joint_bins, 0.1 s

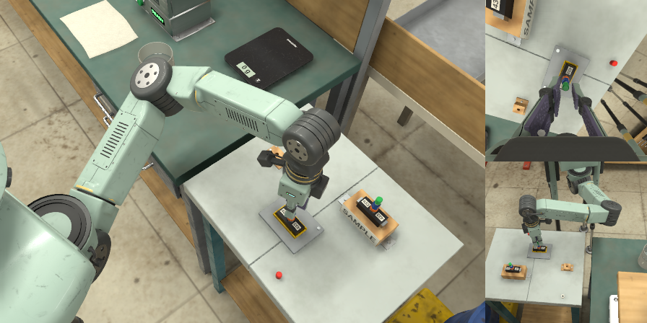R joints -15 106 67 105 68 108 167, 559 -285 92, 0 0 -100, -99 -11 0, 20. Torso joints 587. Base. Camera 181 -420 884, 43 30 -85, 59 -81 1

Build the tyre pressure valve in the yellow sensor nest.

130 133 123 121 123 133 129 85 128 128 128 128
